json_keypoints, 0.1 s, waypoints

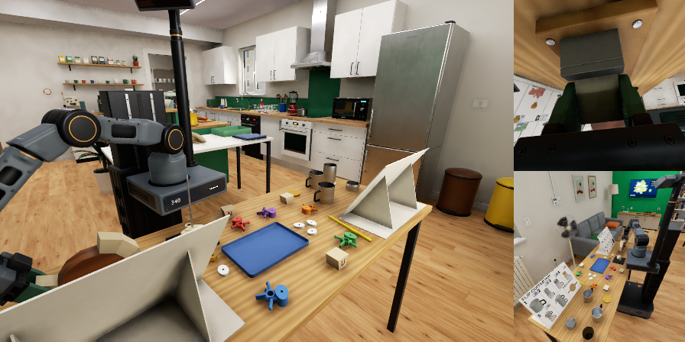R 251 -443 853, 9 59 -80, -99 15 0, 45. Base. Camera 918 -433 1286, -63 71 -32, 74 67 0
{"arm": {"points": [239.9, -514.2, 949.3, 282.5, -448.1, 853.1, 218.7, -438.2, 853.4]}, "base": [0.0, 0.0, 0.000]}

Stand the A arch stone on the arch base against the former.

{"arm": {"points": [239.9, -514.1, 949.4, 292.8, -450.2, 852.7, 208.4, -436.0, 853.7]}, "base": [0.2, 0.0, -0.001]}
